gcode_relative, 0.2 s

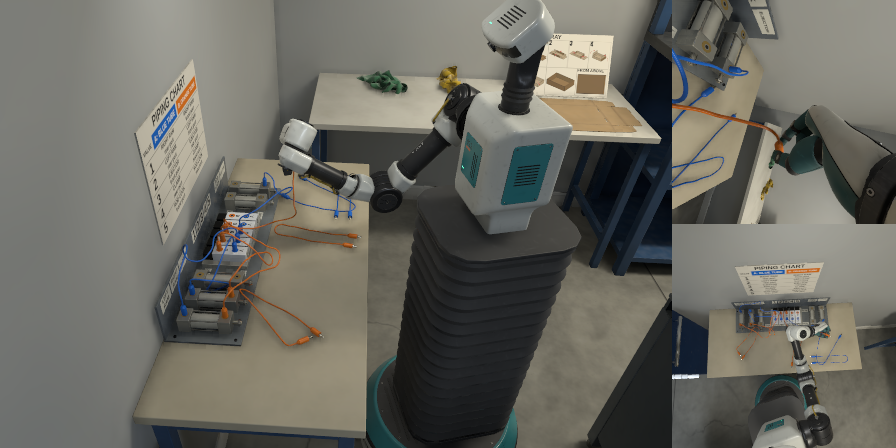R 408 -426 1085, -58 -54 -60, 69 -73 -1, 2, tips 16 34 124, 16 58 126, 6 45 63, -10 43 56, -22 42 50. Base. Camera 607 956 1864, -17 -77 -61, -98 20 2

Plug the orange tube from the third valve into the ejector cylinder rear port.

G91 G1 X29.7 Y-6.8 Z23.9 A1.9 B-2.4 C0.4 S0.0
